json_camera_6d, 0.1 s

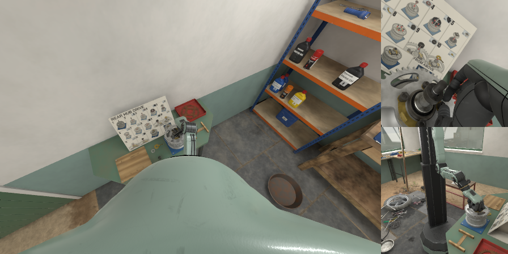R -77 21 985, -3 47 88, -39 -82 42, 1, tips 22 42 129, 24 70 131, 8 54 76, -14 52 68. Base. Head -3 58. Camera 992, 0 -53 -85
{"arm": {"position": [-0.077, 0.021, 0.985], "rotation": [-0.921, 0.334, -0.202, -0.390, -0.819, 0.421], "gripper": 0.001, "thumb": [0.022, 0.042, 0.129], "index": [0.024, 0.070, 0.131], "middle": [0.008, 0.054, 0.076], "ring": [-0.014, 0.052, 0.068]}, "base": [0.000, 0.000, 0.000], "head": [-0.055, 1.013]}

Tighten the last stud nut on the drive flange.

{"arm": {"position": [-0.077, 0.019, 0.985], "rotation": [-0.793, 0.520, -0.319, -0.608, -0.710, 0.354], "gripper": 0.005, "thumb": [0.022, 0.040, 0.129], "index": [0.024, 0.072, 0.131], "middle": [0.008, 0.052, 0.083], "ring": [-0.014, 0.049, 0.075]}, "base": [0.000, 0.000, 0.000], "head": [-0.054, 1.013]}
